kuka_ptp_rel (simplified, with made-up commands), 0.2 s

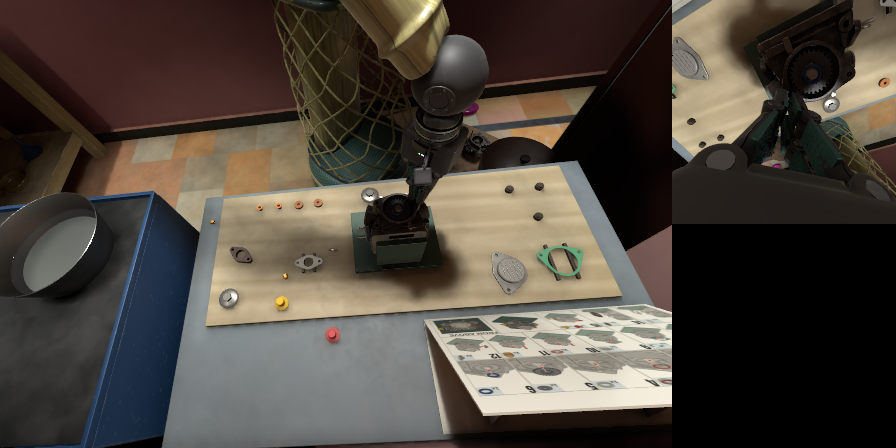R joints 146 48 0 108 121 45 103, 640 -522 178, 0 1 -100, -100 -9 0, 4. Torso joints 743. Camera 785 -843 670, -39 29 -87, 74 67 -10

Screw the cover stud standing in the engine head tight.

PTP_REL {A1 -0.78, A2 -4.22, A3 -2.65, A4 -0.50, A5 5.35, A6 -3.64, A7 20.03}
GRIP(0.0)
